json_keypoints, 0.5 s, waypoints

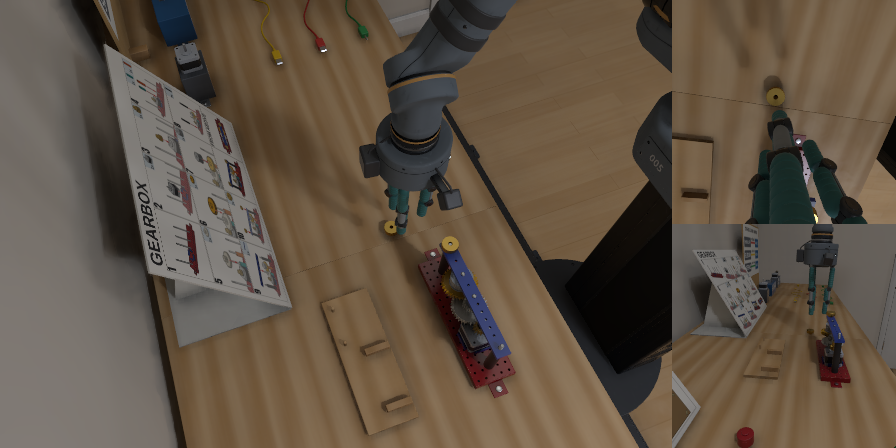R 449 -152 97, 0 0 -100, -59 -81 0, 38. Base. Camera 666 251 868, -12 -48 -87, -95 32 -5
{"arm": {"points": [450.1, -151.8, 216.9, 466.8, -128.0, 96.9, 432.2, -175.1, 96.9]}, "base": [0.0, 0.0, 0.000]}

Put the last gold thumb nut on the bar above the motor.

{"arm": {"points": [460.7, -174.3, 177.5, 453.8, -143.8, 57.4, 467.5, -205.7, 57.6]}}
